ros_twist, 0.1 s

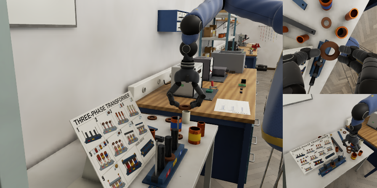R 531 -114 198, 0 0 -100, -88 -48 0, 48, tips 0 -37 161, 15 33 160, -15 33 160. Base. Camera 64 910 551, 55 -79 -26, -82 -57 1

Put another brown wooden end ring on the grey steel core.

twist: {linear: {x: -0.016, y: 0.226, z: 0.020}, angular: {x: 0.03, y: -0.02, z: -0.14}}
gripper: {position: 0.032}
thumb: {thumb_x: 0.000, thumb_y: 0.000, thumb_z: 0.000}
index: {index_x: 0.000, index_y: 0.000, index_z: 0.000}
middle: {middle_x: 0.000, middle_y: 0.000, middle_z: 0.000}
cmd_vel: {linear: {x: 0.000, y: 0.000}, angular: {z: 0.00}}
